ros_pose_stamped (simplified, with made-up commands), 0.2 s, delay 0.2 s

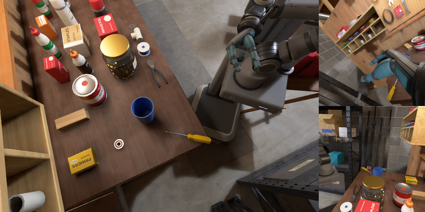R 297 -126 357, 84 53 -13, 53 -85 -1, 26, tips 13 12 107, 13 64 107, 5 37 61. Camera 620 -237 743, -32 -16 -93, -36 93 -4
pose: {position: {x: 0.2969, y: -0.1258, z: 0.3572}, orientation: {x: -0.723, y: -0.202, z: -0.634, w: 0.187}}
gripper: {position: 0.0259}
thumb: {thumb_x: 0.0131, thumb_y: 0.0118, thumb_z: 0.1074}
index: {index_x: 0.0134, index_y: 0.0641, index_z: 0.1074}
middle: {middle_x: 0.0050, middle_y: 0.0366, middle_z: 0.0607}

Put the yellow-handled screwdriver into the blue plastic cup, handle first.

pose: {position: {x: 0.3498, y: -0.1201, z: 0.2974}, orientation: {x: -0.744, y: -0.347, z: -0.541, w: 0.186}}
gripper: {position: 0.0408}
thumb: {thumb_x: 0.0127, thumb_y: 0.0021, thumb_z: 0.1045}
index: {index_x: 0.0130, index_y: 0.0769, index_z: 0.1049}
middle: {middle_x: 0.0049, middle_y: 0.0366, middle_z: 0.0625}
